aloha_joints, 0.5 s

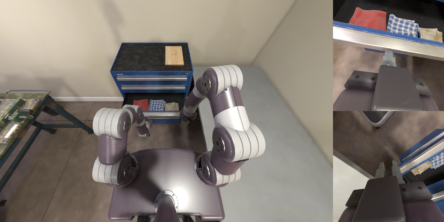R joints -10 16 39 106 0 18 -140, 368 -135 859, 0 0 -100, 50 86 0, 22. L joints -6 47 80 56 6 -56 0, 485 161 696, 81 0 -59, 0 -100 0, 0. Torso joints 691. Base. Head 0 57. Camera 11 0 1554, 54 0 -84, 0 -100 0
[-0.113, 0.820, 1.392, 0.971, 0.110, -0.979, 0.006, 0.00, -0.175, 0.279, 0.687, 1.857, -0.004, 0.319, -2.436, 0.23, 0.691, 0.000, 0.000, 0.000, 0.000, 1.000]

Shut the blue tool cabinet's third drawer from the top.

[-0.095, 0.934, 1.273, 0.851, 0.101, -0.902, -0.010, 0.00, -0.175, 0.280, 0.687, 1.856, -0.004, 0.320, -2.437, 0.23, 0.691, 0.000, 0.000, 0.000, 0.000, 1.000]
